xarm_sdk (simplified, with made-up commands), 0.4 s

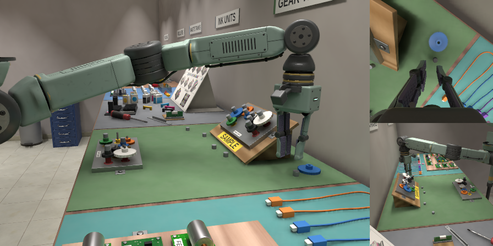R 857 -56 884, -2 -1 -100, 49 -87 0, 24. Base. Camera 484 -638 1102, 21 95 -23, 98 -21 0
arm.set_servo_cartesian([856.7, -56.1, 883.9, -179.9, 0.9, 29.3])
arm.set_gripper_position(170)
base.move(0.0, 0.0, 0.0)

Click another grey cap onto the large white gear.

arm.set_servo_cartesian([870.8, -61.2, 869.9, -179.9, 0.5, 29.7])
